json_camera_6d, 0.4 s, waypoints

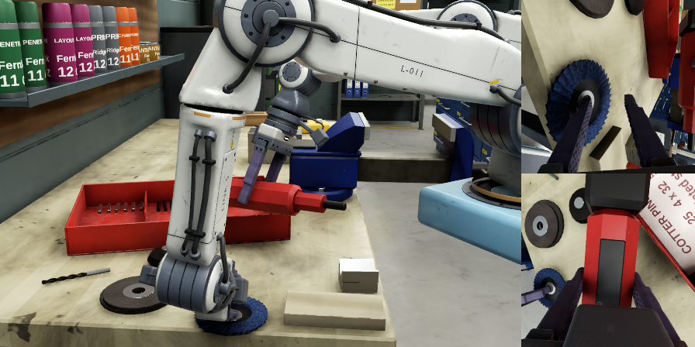R -14 48 1040, -36 93 5, 50 14 85, 55. L -43 188 853, 14 28 95, 9 -96 27, 42. Camera 444, 0 -96 -27
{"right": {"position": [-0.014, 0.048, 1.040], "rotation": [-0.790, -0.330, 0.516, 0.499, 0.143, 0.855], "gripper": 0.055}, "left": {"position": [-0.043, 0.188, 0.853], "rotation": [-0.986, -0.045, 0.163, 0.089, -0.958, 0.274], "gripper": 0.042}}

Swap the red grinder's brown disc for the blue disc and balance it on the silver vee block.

{"right": {"position": [-0.014, 0.044, 1.039], "rotation": [-0.789, -0.334, 0.515, 0.497, 0.144, 0.856], "gripper": 0.045}, "left": {"position": [-0.046, 0.185, 0.824], "rotation": [-0.984, -0.048, 0.172, 0.090, -0.965, 0.248], "gripper": 0.043}}
